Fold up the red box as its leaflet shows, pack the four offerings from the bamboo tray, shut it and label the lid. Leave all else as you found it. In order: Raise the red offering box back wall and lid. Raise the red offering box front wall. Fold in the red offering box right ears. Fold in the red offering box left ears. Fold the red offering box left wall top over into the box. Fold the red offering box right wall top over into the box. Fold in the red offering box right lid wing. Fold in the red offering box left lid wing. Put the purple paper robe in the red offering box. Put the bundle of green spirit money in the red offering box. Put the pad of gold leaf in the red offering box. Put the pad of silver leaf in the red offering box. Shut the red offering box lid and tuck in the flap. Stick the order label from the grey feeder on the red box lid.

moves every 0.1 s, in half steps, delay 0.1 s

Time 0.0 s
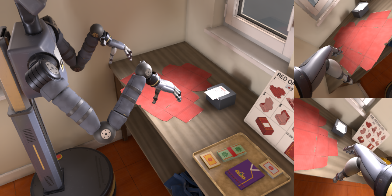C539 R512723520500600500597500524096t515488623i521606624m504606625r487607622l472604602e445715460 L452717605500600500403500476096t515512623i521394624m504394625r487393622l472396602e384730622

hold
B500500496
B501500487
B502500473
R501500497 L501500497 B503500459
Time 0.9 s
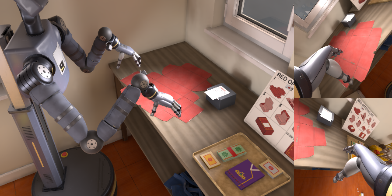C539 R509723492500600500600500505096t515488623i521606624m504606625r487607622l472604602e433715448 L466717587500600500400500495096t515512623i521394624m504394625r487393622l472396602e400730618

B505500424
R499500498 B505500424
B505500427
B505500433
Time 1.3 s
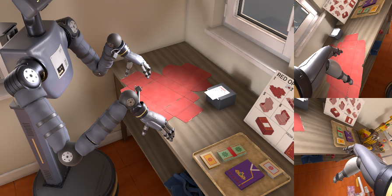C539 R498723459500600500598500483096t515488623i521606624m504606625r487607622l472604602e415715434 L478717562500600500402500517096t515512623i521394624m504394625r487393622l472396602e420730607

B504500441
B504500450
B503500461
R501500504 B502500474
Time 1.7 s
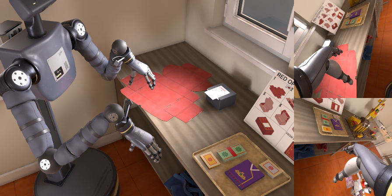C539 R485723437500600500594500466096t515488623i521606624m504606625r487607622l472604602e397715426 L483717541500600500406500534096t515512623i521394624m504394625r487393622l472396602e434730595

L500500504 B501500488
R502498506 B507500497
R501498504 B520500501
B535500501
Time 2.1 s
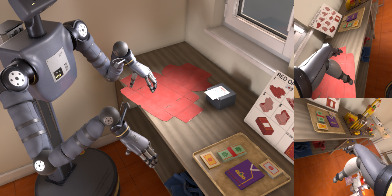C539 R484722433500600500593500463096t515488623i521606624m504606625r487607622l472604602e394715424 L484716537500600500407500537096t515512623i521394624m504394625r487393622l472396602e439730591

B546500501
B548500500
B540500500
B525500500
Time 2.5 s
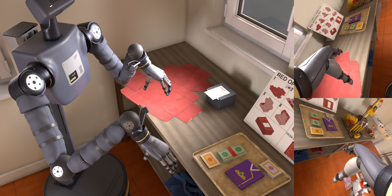C539 R503723426500600500593501463096t515488623i521606624m504606625r487607622l472604602e411715418 L504717530500600500407500537096t515512623i521394624m504394625r487393622l472396602e455730585

B509500502
L491494504 B500500508
B499500519
R501500502 L501500502 B501500531
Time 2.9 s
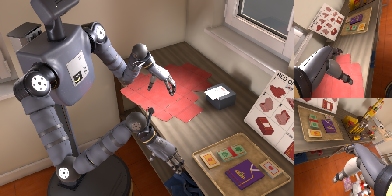C539 R507722426500600500593500464096t515488623i521606624m504606625r487607622l472604602e417715415 L506716530500600500407500536096t515512623i521394624m504394625r487393622l472396602e461730583

B502500542
R505502502 L503502503 B503500551
B503500559
B503500566
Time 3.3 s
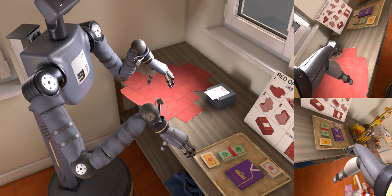C539 R521723442500600500597500477096t515488623i521606624m504606625r487607622l472604602e431715419 L505717546500600500403500523096t515512623i521394624m504394625r487393622l472396602e454730591

B504500571
R501500502 B504500575
L501500502 B504500578
B504500579
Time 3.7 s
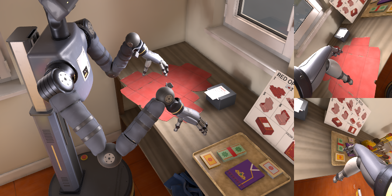C539 R536723473500600500600500499096t515488623i521606624m504606625r487607622l472604602e453715430 L499717570500600500400500501096t515512623i521394624m504394625r487393622l472396602e439730602

B504500578
B504500576
B504500573
B504500568
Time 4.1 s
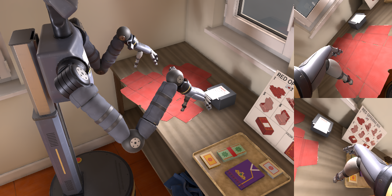C539 R546723508500600500598500522096t515488623i521606624m504606625r487607622l472604602e475715447 L487717594500600500402500478096t515512623i521394624m504394625r487393622l472396602e421730611

B503500560
L499500498 B502500552
B502500543
B502500533
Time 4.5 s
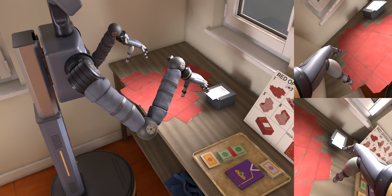C539 R547723535500600500592500539096t515488623i521606624m504606625r487607622l472604602e489715464 L474717610500600500408500461096t515512623i521394624m504394625r487393622l472396602e405730615

R501500497 B502500522
L502500499 B501500511
R500500496 L503500497
hold
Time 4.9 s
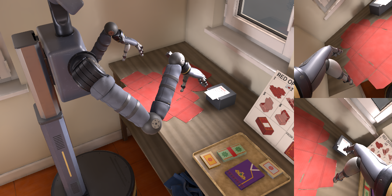C539 R547723544500600500590500544096t515488623i521606624m504606625r487607622l472604602e493715471 L470717614500600500410500456096t515512623i521394624m504394625r487393622l472396602e399730616

hold
hold
hold
R516520528508478493500 L530524520503510490500
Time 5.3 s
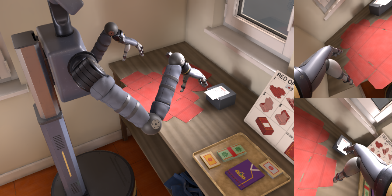C539 R547723543500600500590500544096t515488623i521606624m504606625r487607622l472604602e493715471 L470717614500600500410500456096t515512623i521394624m504394625r487393622l472396602e399730616

R532538554514456488500 L558550542505518481500
R536548563517448484500 L568562552506522478500
R536548563519448484500 L569562554507522475500
R533548560519448484500 L568562552507522475500
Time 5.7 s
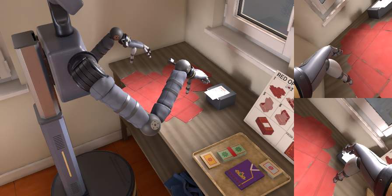C539 R553730554507599511572487568096t515488623i521606624m504606625r487607622l472604602e492716470 L482727622512599503406513468096t515512623i521394624m504394625r487393622l472396602e391731616

R531546556519446484500 L568560550507522475500
R530548553519446484500 L566560551507522475500
R528544549520452486500 L561558549506522476500
R519528531513470490500 L539536532
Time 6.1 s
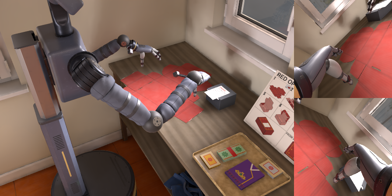C539 R560741567510596527538471588096t515488623i521606624m504606625r487607622l472604602e495714473 L497740633529596504406530485096t515512623i521394624m504394625r487393622l472396602e386730619

L513512512501504493500
hold
hold
hold
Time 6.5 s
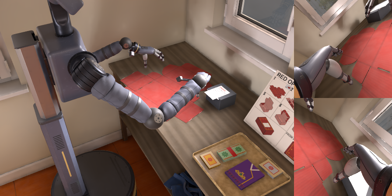C539 R562743570511594532529466589096t515488623i521606624m504606625r487607622l472604602e496713477 L500743636534594504407534489096t515512623i521394624m504394625r487393622l472396602e386729620

hold
L501502502
R500500500
hold
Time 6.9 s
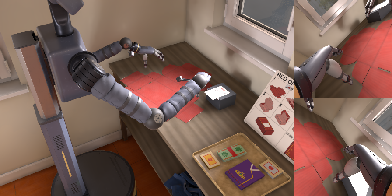C539 R562743570511594532530466589096t515488623i521606624m504606625r487607622l472604602e496713477 L501743636534594504407534489096t515512623i521394624m504394625r487393622l472396602e386729620

hold
hold
Le510512477
Le519522456
R500500500 Le522522448
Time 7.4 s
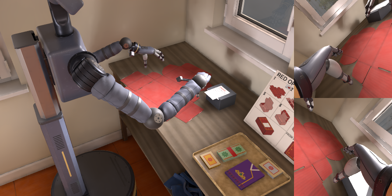C539 R562743570511594532530466589096t515488623i521606624m504606625r487607622l472604602e496713477 L501743636534594504407534489096t515512623i521394624m504394625r487393622l472396602e387730619

Le520516458
hold
hold
R501534504 L501534504
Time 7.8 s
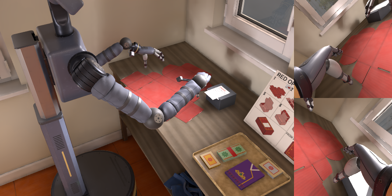C539 R562743570511594532530466589096t515488623i521606624m504606625r487607622l472604602e496713477 L501743636534594504407534489096t515512623i521394624m504394625r487393622l472396602e391734610

R502566506 L502566506
R502564506 L501564504
R501538504 L501540502
R500518500 L500518500
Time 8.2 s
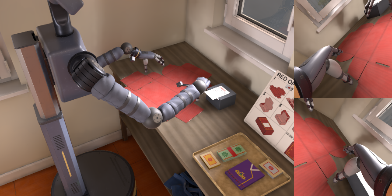C539 R562753571510594532530466589096t515488623i521606624m504606625r487607622l472604602e494715480 L501753637534594504407534489096t515512623i521394624m504394625r487393622l472396602e389734609

R497506499
hold
hold
R481504497 L494504490
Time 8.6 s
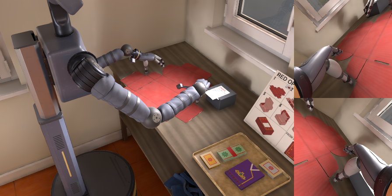C539 R562755571511594532530466589096t515488623i521606624m504606625r487607622l472604602e494715481 L501755637534594504407534489096t515512623i521394624m504394625r487393622l472396602e389734609

R461504490 L485504478e484508476
R444504477t502499500 L473504470
R435504466 L466504468t503502500
R433504456 L460504471t503503499
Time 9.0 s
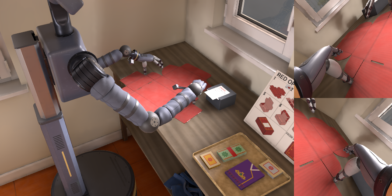C539 R555755568511594532530466589096t513489623i521606624m504606625r487607622l472604602e490718475 L498755633534594504407534489096t513511623i521394624m504394625r487393622l472396602e386735606

R437504450t504498500 L460506469t504503499
R444504445t504497499 L466506464
R450504440 L477506460t504504499
R455504436 L497506465t504505499
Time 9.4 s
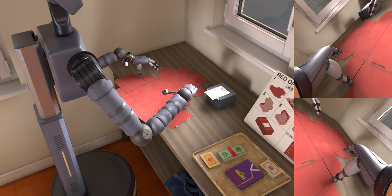C539 R542755558511594532530466589096t515489623i521606624m504606625r487607622l472604602e482722460 L490755627534594504407534489096t514510623i521394624m504394625r487393622l472396602e378736601

R461502434 L511506470
R471502445 L521506477e514504492
R482502460t500498499 L525504481e514500507
R487502468t499498499 L525504486t504497501e514500507
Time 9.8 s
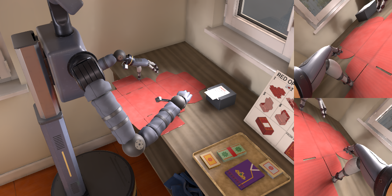C539 R534755545511594532530466589096t517488623i521606624m504606625r487607622l472604602e475721446 L492755621534594504406534490096t514517621i521394624m504394625r487393622l472396602e379737597

R491498471 L522498491t504496502e518500501
R502468478 L515470500t503494502
R514440486 L510442509t502494502
R511452496t499501501 L503452512t498498501
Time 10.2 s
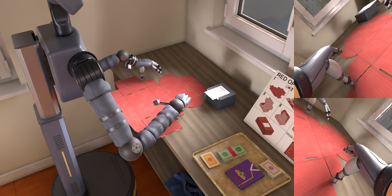C539 R532753539511594532530466589096t516486622i521606624m504606625r487607622l472604602e473718440 L496753619534594504406534489096t518514622i521394624m504394625r487393622l472396602e382737599

Lt497500500
R500498500
hold
hold
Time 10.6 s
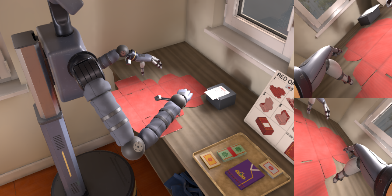C539 R534747539511594532530466589096t515488623i521606624m504606625r487607622l472604602e475716439 L496747620534594504407534489096t516512623i521394624m504394625r487393622l472396602e384737601

L500500500
L500498500
hold
hold
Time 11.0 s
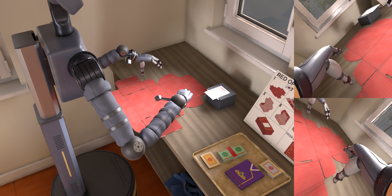C539 R534747538511594532530466589096t515488623i521606624m504606625r487607622l472604602e475716439 L496747620534594504407534489096t516512623i521394624m504394625r487393622l472396602e384736601

hold
Rt505503501i500503499
Rt534524502i501513494m500508499r500503499
Rt557554489i503522488m500522495r499512496l498504497
Rt554580469i505532477m500535486r497525488l494507495
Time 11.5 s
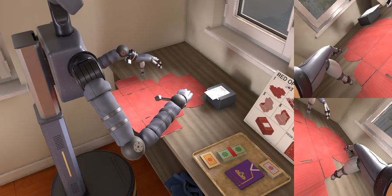C539 R534747538511594532530466589096t535499625i522613621m504611625r487608621l472604602e475716439 L496746620534594504407534489096t516512623i521394624m504394625r487393622l472396602e384736601

Rt518589453i505526479m500532484r496528484l491513489
Rt488567461i503516485m501521486r497520486l490516486
Rt478538478i501505495m501511491r498511491l493511489
Rt488512493i500503496m500507492r499507493l496506493
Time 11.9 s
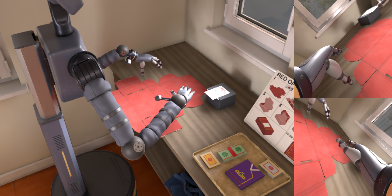C539 R534747538511594532530466589034t568595578i526641601m504647608r484638605l463617592e475716439 L496746620534594504407534489096t516512623i521394624m504394625r487393622l472396602e384736601

Rt491505498m500505495r499506493l499503496
R505506491500498500500t496502499i500503496l500502498 L493502481498508501500
R516518474500492500500t496502500i500501499l499505494 L479504448493522505500
R521524461500488500500l499504495 L470506426490532508500
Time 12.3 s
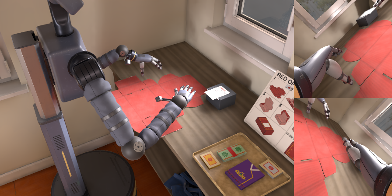C539 R535748537510594532528466590030t556603574i527644597m504654602r483645598l461619590e475716438 L495747617534594501406534493096t516512623i521394624m504394625r487393622l472396602e384736602

R524526458500488500500 L467506416488536507500
R527526459500488500500 L465506417488536507500
R525528460500486500500t501500500 L464504420488536507500e486496512
R525526460500486500500 L463506418486536508500e490496508
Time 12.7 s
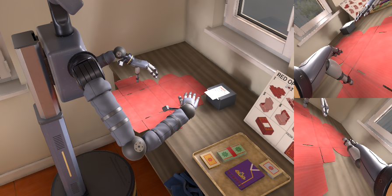C539 R540753528507594533520466592030t556604575i527644597m504654602r483645597l461621588e476713436 L488748599526595486405529515096t516512623i521394624m504394625r487393622l472396602e378735606

R524526458500488500500 L465506417487536510500
R525528460500488500500 L464504420488534509500
R525530466500486500500t498501500 L463504418488534507500
R527530470500484500500 L461506419488536507500
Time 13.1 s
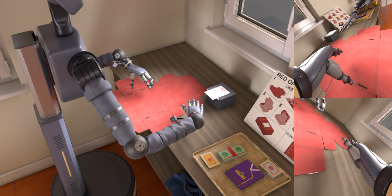C539 R545760520503594534510465593030t557603575i527644597m504654602r483645597l461621588e478713438 L479749581515595472411525537096t516512623i521394624m504394625r487393622l472396602e376734608

R528532467500484500500 L462504421488536507500
R527530481500484500500t500500499 L459504419486536508500e510504492
R525530507502484499500t501500500 L459502419486536508500e512506487
R521530526504482499500t500500499 L463512429490530506500
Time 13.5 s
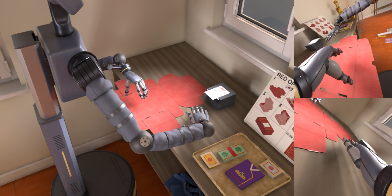C539 R551766515499594535499465594030t555604574i527644597m504654602r483645597l461621588e483714444 L470750562500592460423525558096t516512623i521394624m504394625r487393622l472396602e377734608

R521530530502482499500t500500501 L472528447491524506500
R517522526503486501500t499500500 L482536466493516505500
L492532486
R501502502 L497530497
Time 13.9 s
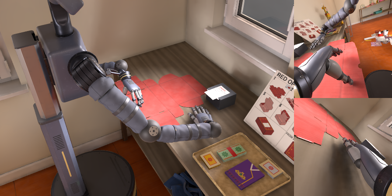C539 R554772521495592538488462592030t555604574i527644597m504654602r483645597l461621588e492713459 L464756552491589456432526568096t515513623i521394624m504394625r487393622l472396602e378735605

L497528499
R495500515 L500522500
R491502547
R486504568502500499500 L501504502t499499500
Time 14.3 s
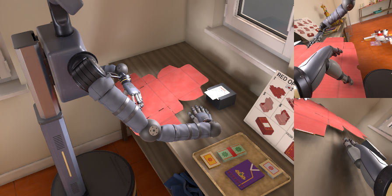C539 R554772523495593538488462592030t555604574i527644597m504654602r483645597l461621588e492713460 L464761552490589456431526568096t516513623i521394624m504394625r487393622l472396602e377735604

R487502574
R486502572504500500500
R484502573
R488502556
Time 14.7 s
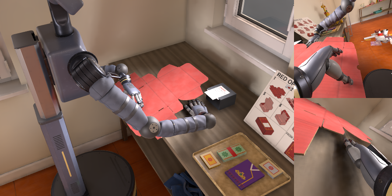C539 R551772539495592540488460591030t555604574i527644597m504654602r483645597l461621588e491716467 L464761552491589456431526568096t516513623i521394624m504394625r487393622l472396602e377735604

R494500528502500499500
R500500504 Lt498499500
Lt498499500
Lt498498500
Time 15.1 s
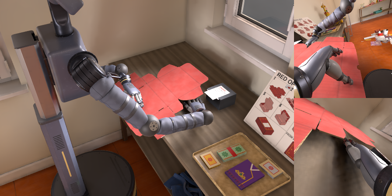C539 R550772544495591540488459591030t555604574i527644597m504654602r483645597l461621588e491717470 L464761552491589456431526568096t516513623i521394624m504394625r487393622l472396602e377735604

L500500500
Lt499497500
R499500498 Lt499497500
Lt499497501
hold
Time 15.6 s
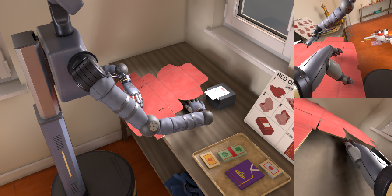C539 R550772544495591540488459591030t555604574i527644597m504654602r483645597l461621588e491717470 L464761552491589456431526568096t515510622i521394624m504394625r487393622l472396602e377735604

hold
hold
hold
Rl500499500 Lt500498500
hold
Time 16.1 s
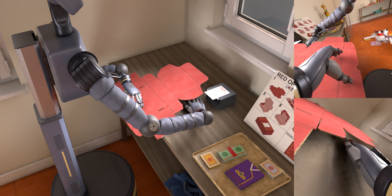C539 R550772544495591540488459591030t555604574i527644597m504654602r483645597l461621588e491717470 L464761552491590456431526568096t515509623i521394624m504394625r487393622l472396602e377735604

hold
Rl499504495 L501488502
L501468504
Rl499504495 L506458509505500496500
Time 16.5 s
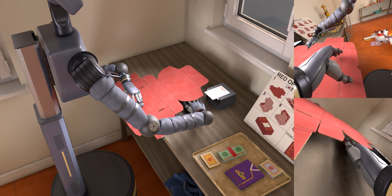C539 R550773544495591540488459591030t555604574i527644597m504653602r483645597l461619590e491717470 L464759552491589456431526568096t516508623i521394624m504394625r487393622l472396602e377735605

L508462510512502491500t500503500
L512472513518502486500t500504500
L512486514525502481500t500504500e506498504
L512494514528502478500
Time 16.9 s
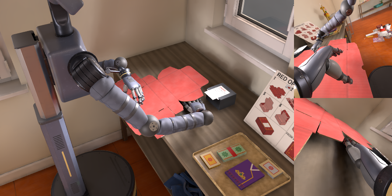C539 R550773544495591540488459591030t555604574i527644597m504653602r483645597l461620588e491717470 L467752555498594466434524571096t515511623i521394624m504394625r487393622l472396602e380734608

L514496514528504478500
L515498516530504477500
L513498516530502477500
L512498514528502478500
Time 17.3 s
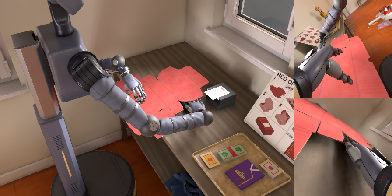C539 R550773544495591540488459591030t555604574i527644597m504653602r483645597l461620588e491717470 L470752559513598487439518577096t515512623i521394624m504394625r487393622l472396602e381734609

L512498514528504478500
Rm500500499 L514498514530504477500
L514500514530502477500
L512500514528502478500
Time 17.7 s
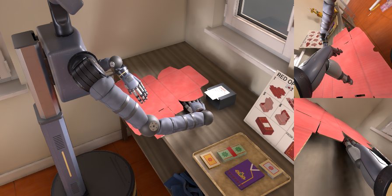C539 R550773544495591540488459591030t555604574i527644597m504653602r483645597l461620588e491717470 L474751563529595508443511582096t515512623i521394624m504394625r487393622l472396602e380733610

Rm500499500 L512500514528502478500e487502494
Rm500499501 L512508514528504478500e484502493
L512518513524504480500
L506528510518502486500
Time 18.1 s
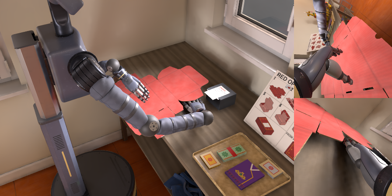C539 R550772544495591540488459591029t555604574i527644597m504652602r483645597l461621588e491717470 L477752567545586526446502584096t515512623i521394624m504394625r487393622l472396602e378734609

Rm500499501 L502536506
L501542502
Rm500499501 L500544500
R501492504505494496500i500501499m500501500 L498536501
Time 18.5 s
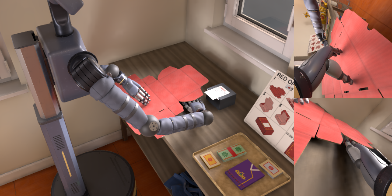C539 R549773544495591540488459591029t555604574i526643597m504651603r483645597l461621588e491717470 L478759568549582530447501585096t515512623i519394624m504394625r487393622l472396602e374733609

R506480510511486489500 L501528502i503500500
R505470513512480487500i501500499m500502499
R500462511509474490500t502500500i501500499 Lt505499501
R491462506504472499500i501501498 Li506502501
